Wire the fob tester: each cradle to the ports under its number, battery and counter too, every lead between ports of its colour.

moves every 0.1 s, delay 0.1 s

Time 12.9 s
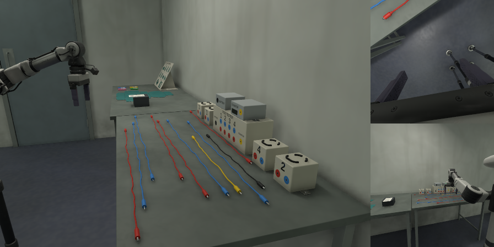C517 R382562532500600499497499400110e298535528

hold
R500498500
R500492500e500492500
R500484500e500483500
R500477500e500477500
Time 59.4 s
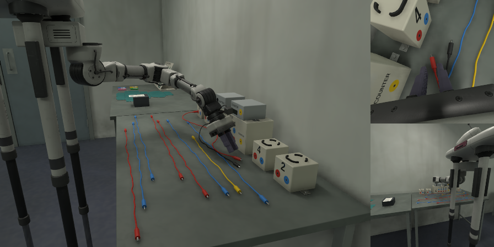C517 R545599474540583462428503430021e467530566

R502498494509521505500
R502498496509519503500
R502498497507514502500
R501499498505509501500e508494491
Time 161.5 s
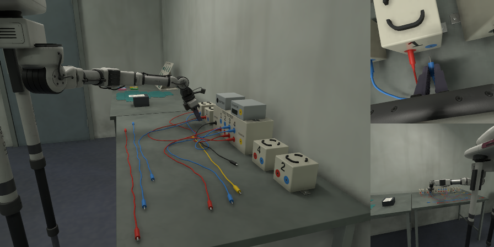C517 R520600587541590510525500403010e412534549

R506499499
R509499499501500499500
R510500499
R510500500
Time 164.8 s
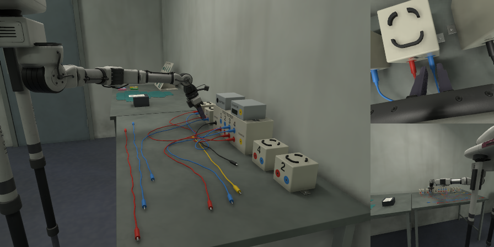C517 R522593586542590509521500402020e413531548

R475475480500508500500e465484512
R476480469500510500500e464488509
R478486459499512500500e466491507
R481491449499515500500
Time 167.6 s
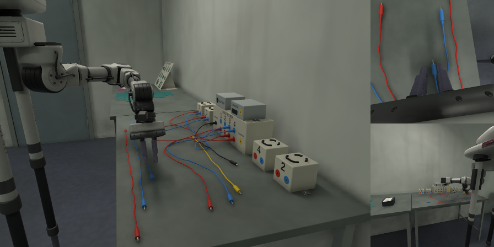C517 R470594436511590459404499472020e426531542

R499512500500503500500
hold
hold
hold
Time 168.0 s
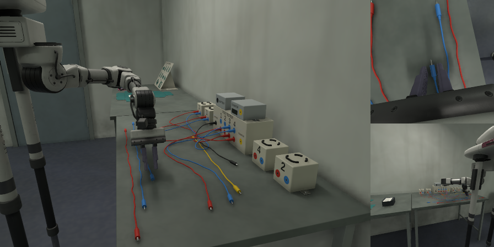C517 R470598436510590458403499475020e426533542

R500500500
R500501500
R500504501
R501507503
R501511504
R500514504
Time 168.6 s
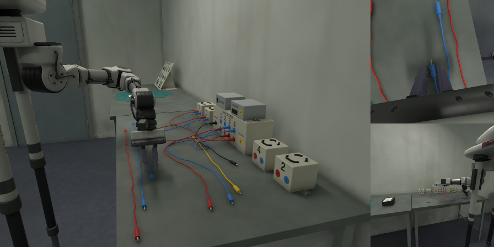C517 R470599436510590458403499475020e426534542

R500514503
R500512502500501500500
R500509500
R500505500
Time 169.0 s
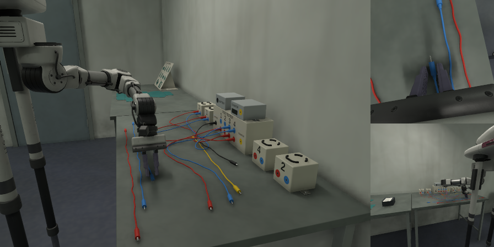C517 R470605438510590458403499475020e425538542

R500502500
Re502497499
R500502500500500500480
hold
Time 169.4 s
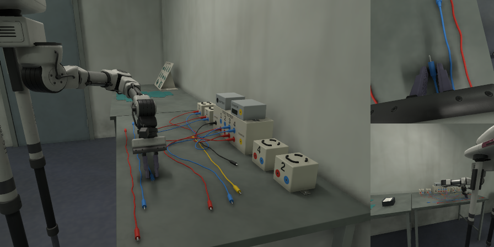C517 R470606437510590458403499475020e425537542

hold
hold
hold
hold
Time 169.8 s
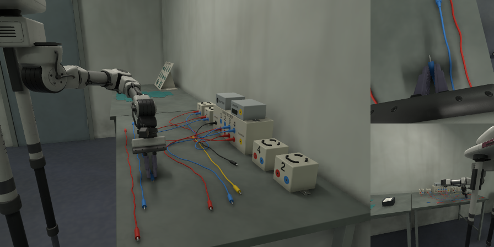C517 R470606437510590458403499476010e425537542

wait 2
R501497500501499500500
R501490500501498500500
R500479500500497500500
R500471501500496500500
R502465503500495500500
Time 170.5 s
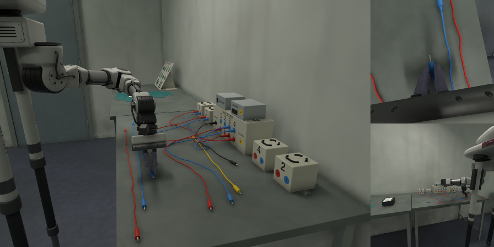C517 R470601438511590459404499473010e425535543

R505464509500493500500e493479505
R511470520500489500500e485482508
R516477531500486500500e478485510
R522485542499482500500e470489513
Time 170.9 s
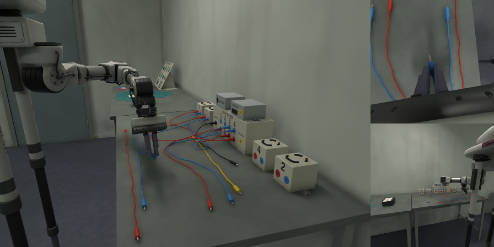C517 R473586444517591461409500459010e418525546

R526491551500480500500
R528493556500479500500
R529494557500479500500
R529495557500478500500e478495506
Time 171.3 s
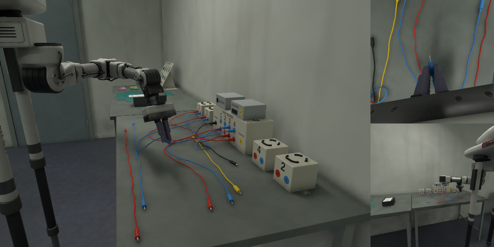C517 R485582466527590467424499435010e405524551

R529496557501478500500e486493503
R528497557501479500500e489494502
R528499557500479500500e491496502
R529500557500478500500
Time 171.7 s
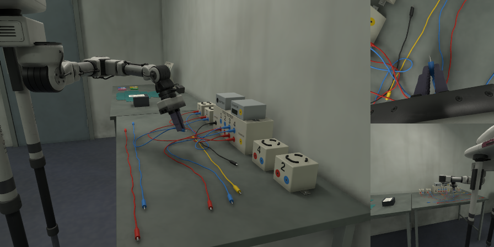C517 R498581490536591478449499414010e400522552

R529501558501478499500
R528504557501478499500
R528504557500478500500e509499498
R528504556500479500500e514499497
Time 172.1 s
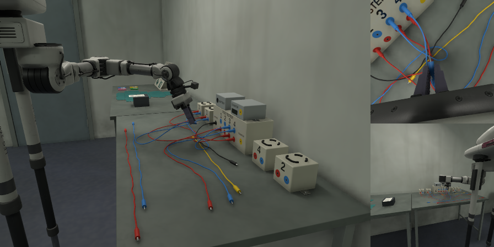C517 R510581515541591490479499402010e402522552

R528504553501479500500e517499496
R527507546501480499500e520502495
R527512537501482499500e521506494
R524514525500486500500e523506493
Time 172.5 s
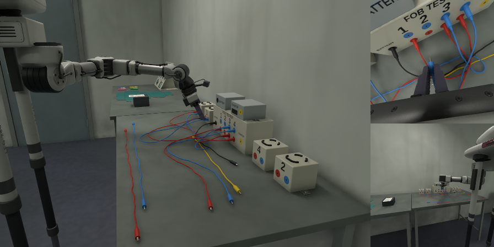C517 R522584536542591503509499400010e410523550

R520515514500489500500
R514512506501493499500
R509509503501496499500
R504504501500498500500
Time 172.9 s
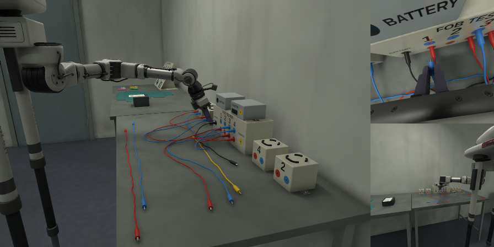C517 R530589542542590510524500403010e416526547

hold
hold
R504500499
R507500498
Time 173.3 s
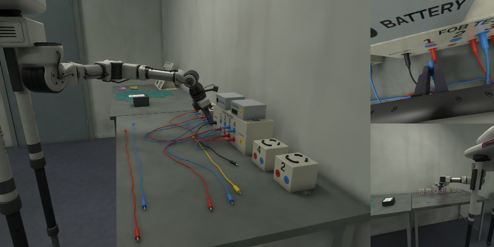C517 R530590542541590510525500403010e417526547

R509500498
R510499500
R510500501500500499500
R509500502
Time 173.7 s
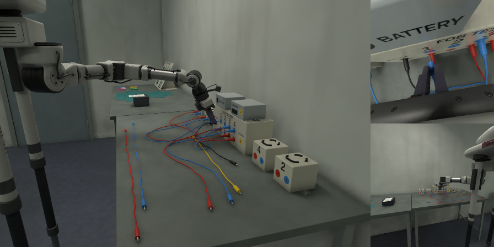C517 R534590542541591510525500403010e420526546

R508500502
R509499503
R510499503
R510500503
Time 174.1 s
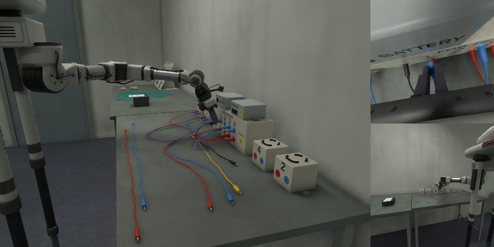C517 R537590543541591510524500403010e423527544

R511500504
R512500504
hold
hold
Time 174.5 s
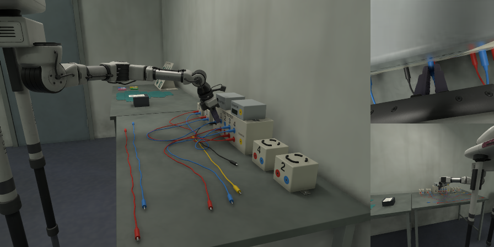C517 R539590543540591510525499403010e426527543

R504500501
R500500500e495497503
R499500500
hold
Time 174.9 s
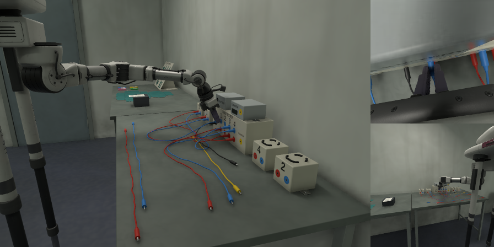C517 R539590543541590510525500403010e424527544

hold
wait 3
R499500500500500500510
hold
hold
